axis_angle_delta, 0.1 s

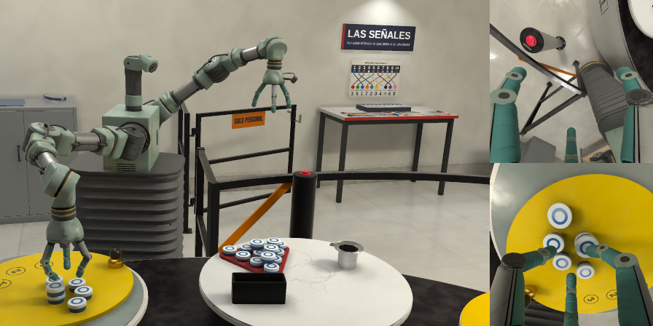R -19 -763 182, 1 1 -100, -97 24 0, 53, tips 0 -34 146, 30 17 146, -30 17 146. L 559 101 500, 0 0 -100, 0 -100 0, 142, tips 0 82 147, 71 -41 147, -71 -41 147. Base. Camera 394 -2067 837, 3 97 -26, 100 -2 4

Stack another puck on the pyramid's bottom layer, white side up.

right position: -2.3 -1.5 -0.5; rotation: -0.73 0.68 0.05 0.4; gripper: 5.3; thumb: 0.0 0.0 0.0; index: -0.1 0.0 0.0; middle: 0.1 0.0 0.0
left position: 0.0 0.0 0.0; rotation: -0.73 -0.65 0.24 0.1
base: 0.0 0.0 0.0
